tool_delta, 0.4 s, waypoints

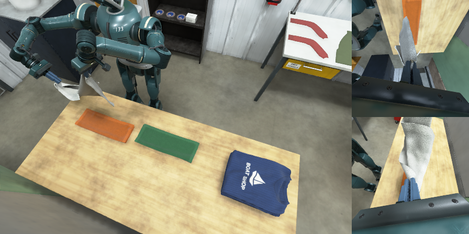R -695 765 649, 67 68 -30, -8 -33 -94, 3. L -419 597 543, -44 89 9, -53 -17 -83, 3. Base. Camera 1936, -2 88 47, 100 3 0

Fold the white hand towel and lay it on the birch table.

R490495542497519524499 L471510471500516511497 B500500500
